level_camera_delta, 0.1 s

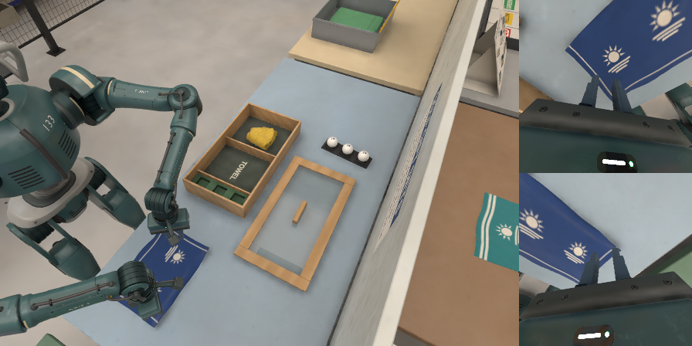R -296 917 250, -2 100 1, 39 2 -92, 24. L -276 917 454, -2 100 0, -98 -2 -18, 24. Base. Camera 1009, -1 80 61, 100 2 0

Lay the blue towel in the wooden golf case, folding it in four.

R505497510498517499503 L478497499498483497500 B500500500
